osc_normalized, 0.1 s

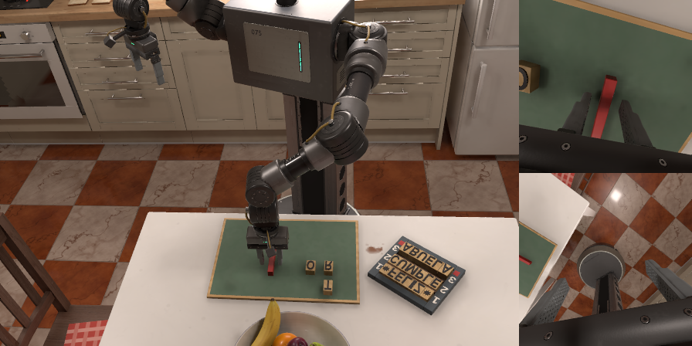R 371 -301 1191, 0 0 -100, -34 -94 0, 110. L 569 169 789, 0 0 -100, 39 -92 0, 41. Camera 1389 721 1999, -62 -42 -66, -48 87 -10

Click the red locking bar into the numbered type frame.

[0.000, 0.000, 0.000, 0.000, 0.000, 0.000, -1.00, 0.000, 0.004, -0.005, 0.000, 0.000, 0.000, 0.26]
